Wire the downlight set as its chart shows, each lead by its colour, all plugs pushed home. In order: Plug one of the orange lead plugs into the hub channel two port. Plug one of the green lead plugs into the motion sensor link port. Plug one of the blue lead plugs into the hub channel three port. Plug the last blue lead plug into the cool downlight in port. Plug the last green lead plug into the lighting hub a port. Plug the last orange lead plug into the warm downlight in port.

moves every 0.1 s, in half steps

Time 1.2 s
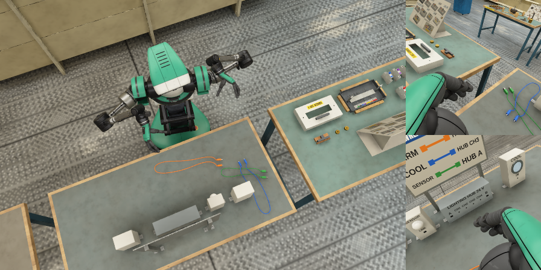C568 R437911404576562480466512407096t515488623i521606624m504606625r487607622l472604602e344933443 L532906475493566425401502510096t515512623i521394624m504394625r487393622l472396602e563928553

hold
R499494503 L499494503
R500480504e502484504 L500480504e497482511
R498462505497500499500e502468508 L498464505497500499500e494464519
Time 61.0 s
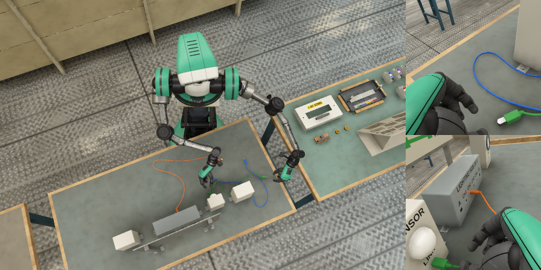C568 R503964353523570433406497465006t515532625i516562625m506544574r490540566l479539559e440933426 L607975368453588505510500600012t516472625i515433626m506457574r490460566l479461559e607933470

R484470538
hold
hold
hold
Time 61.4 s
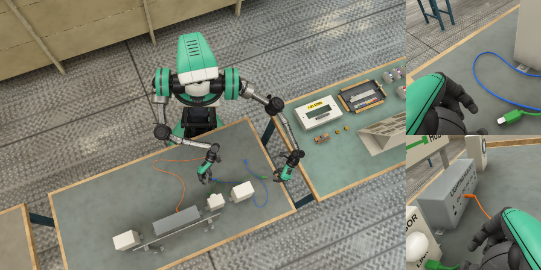C568 R502961356523571433406497465006t515532625i516562625m506544574r490540566l479539559e436932426 L607975368453588505510500600012t516472625i515433626m506457574r490460566l479461559e607933470

hold
hold
L483472516497496508500
L464446530496492518500
L455432544494490523500
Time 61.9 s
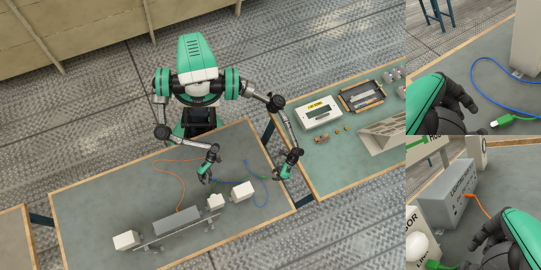C568 R502961356523571433406497465006t515532625i516562625m506544574r490540566l479539559e436932426 L603970371449586502507502600012t516472625i515433626m506457574r490460566l479461559e610931475

L456436546496490527500e532442569
L463452537499494523500e523442553
L472468528500496521500e517442532
L473480521500500518500e510450524
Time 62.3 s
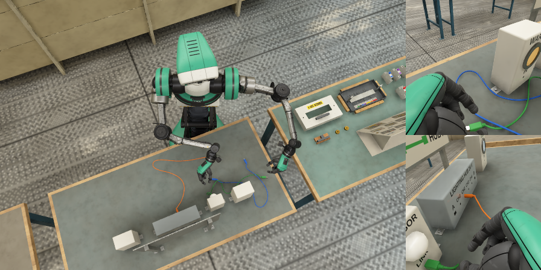C568 R502961356523571433406497465006t515532625i516562625m506544574r490540566l479539559e436932426 L595959379436577497501504600012t516472625i515433626m506457574r490460566l479461559e615919487

L469480519499500516500e500512522
L467478531500498518500e490570537
L465472550504496525500e484582551
L456464559505498527500e484560556
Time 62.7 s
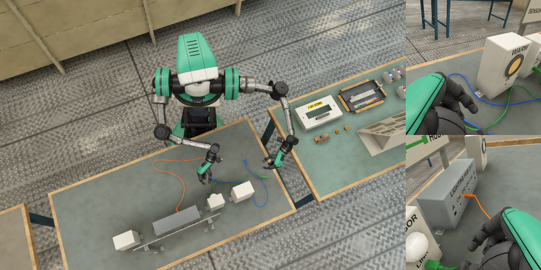C568 R501961356523571433406497465006t515532625i516562625m506544574r490540566l479539559e436932426 L589954385426567497499504600012t516472625i515433626m506457574r490460566l479461559e614927494

L446464560507502526500
L454470547505502518500
L475482522503502510500
hold
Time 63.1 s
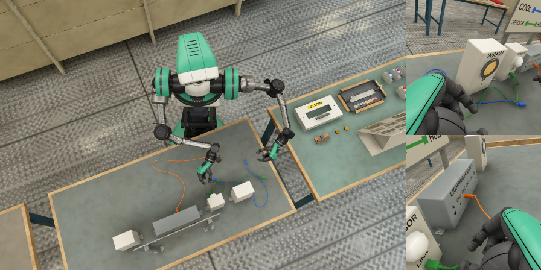C568 R501961356523571433406497465006t515532625i516562625m506544574r490540566l479539559e436932426 L580949395418558499499500600012t516472625i515433626m506457574r490460566l479461559e611934503

hold
hold
B501497495
B504487484
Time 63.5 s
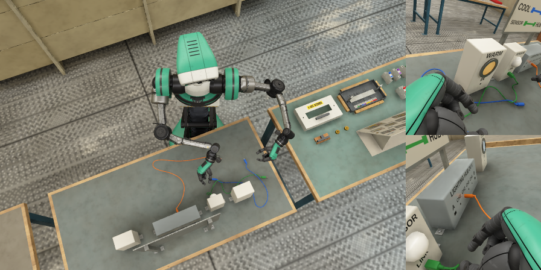C568 R501961356522571433406496465006t515532625i516562625m506544574r490540566l479539559e435932426 L580949394418557500500500600012t516472625i515433626m506457574r490460566l479461559e611934501

B509473468
B513460453
B516450441
B518443433
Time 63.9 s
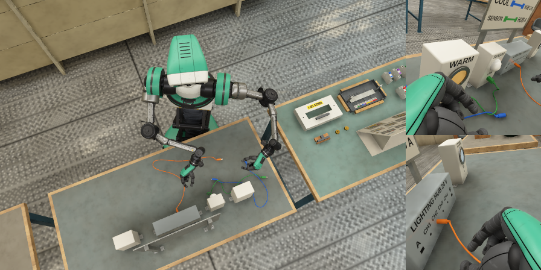C568 R468961351513571431403496477006t515532625i516562625m506544574r490540566l479539559e411932428 L551949379418557510512500599012t516472625i515433626m506457574r490460566l479461559e594934482

L495498503 B518440429
B517442431
B516447437
B514456448
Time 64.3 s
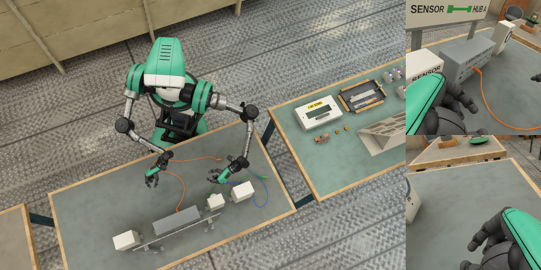C568 R414961351500571429400497496006t515532625i516562625m506544574r490540566l479539559e374932438 L500948363422558525531500595012t516472625i515433626m506457574r490460566l479461559e564934455

B510468462
B506483479
B505492489
B509490485
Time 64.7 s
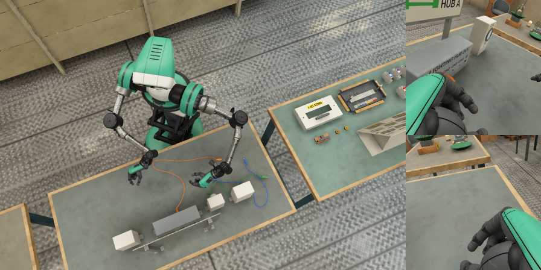C568 R393961355495570429400497504006t515532625i516562625m506544574r490540566l479539559e360932444 L480948360424558531538500592012t516472625i515433626m506457574r490460566l479461559e551934446

B517480471
B525470456
B531462444
B535457437
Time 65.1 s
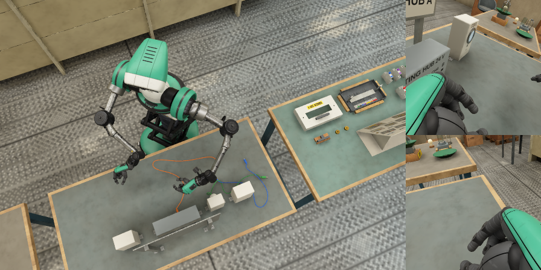C568 R363961356486571431401496516006t515532625i516562625m506544574r490540566l479539559e341932449 L451949351428557540548500587012t516472625i515433626m506457574r490460566l479461559e531934430

B536455433
B535455434
B533458438
B529464447
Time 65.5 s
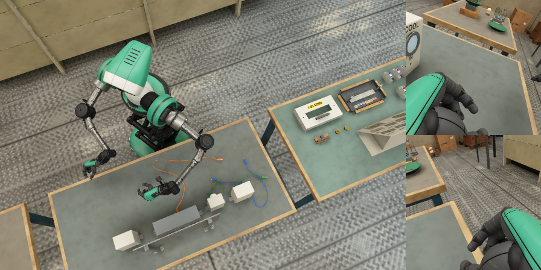C568 R316961367474571434406497533006t515532625i516562625m506544574r490540566l479539559e311932463 L401949346437557552564500577012t516472625i515433626m506457574r490460566l479461559e494934408

R501498502 B523472458
B515482473
hold
hold
